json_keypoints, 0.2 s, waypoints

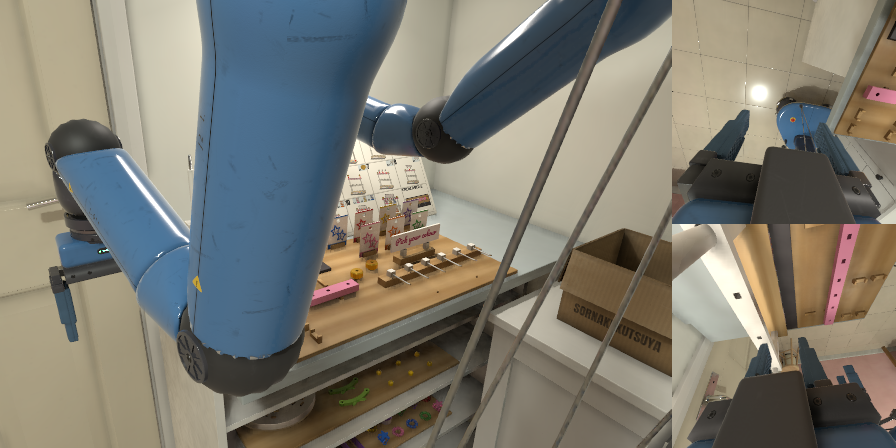R 652 -18 191, 0 41 -91, -100 -2 -1, 41. L 470 290 132, 0 0 -100, 0 -100 0, 94. Base. Camera -127 353 483, 76 -53 -37, -57 -82 2
{"right": {"points": [651.3, -67.8, 299.9, 682.0, -17.8, 190.9, 621.5, -18.8, 190.2]}, "left": {"points": [469.8, 290.0, 251.7, 469.8, 232.8, 131.8, 469.6, 346.8, 131.6]}, "base": [0.0, 0.0, 0.000]}

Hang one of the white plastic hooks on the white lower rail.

{"right": {"points": [631.8, -75.7, 296.7, 655.7, -28.6, 186.4, 609.5, -33.8, 184.0]}, "left": {"points": [469.5, 289.8, 251.8, 469.6, 232.7, 131.9, 469.5, 346.7, 131.8]}, "base": [-0.1, -0.1, 0.000]}
